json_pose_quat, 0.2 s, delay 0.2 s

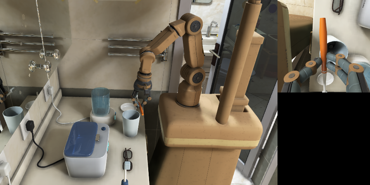R 292 80 1032, 7 2 -100, 98 17 7, 6, tips 0 -10 122, 10 11 122, -10 10 123. Camera 352 974 1608, -5 -86 -50, -100 3 5
{"arm": {"position": [0.292, 0.080, 1.032], "rotation": [0.020, 0.645, 0.763, 0.030], "gripper": 0.006, "thumb": [0.000, -0.010, 0.122], "index": [0.010, 0.011, 0.122], "middle": [-0.010, 0.010, 0.123]}}

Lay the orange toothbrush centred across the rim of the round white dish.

{"arm": {"position": [0.326, 0.006, 1.020], "rotation": [0.020, 0.564, 0.825, 0.029], "gripper": 0.000, "thumb": [0.000, 0.003, 0.116], "index": [0.010, 0.002, 0.119], "middle": [-0.010, 0.001, 0.119]}}
